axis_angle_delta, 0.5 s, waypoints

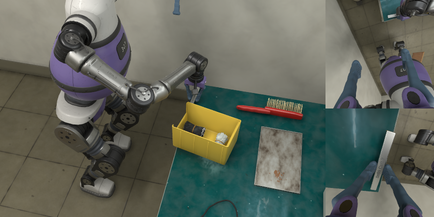R 504 -59 22, -2 0 -100, -100 9 2, 17. L 395 111 382, 0 0 -100, 0 -100 0, 100. Camera 716 -1419 1423, -17 66 -73, 97 24 -1

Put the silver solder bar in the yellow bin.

right position: 2.5 -5.7 14.1; rotation: 0.01 -0.01 1.00 29.3; gripper: 0.0
left position: 0.0 0.0 0.0
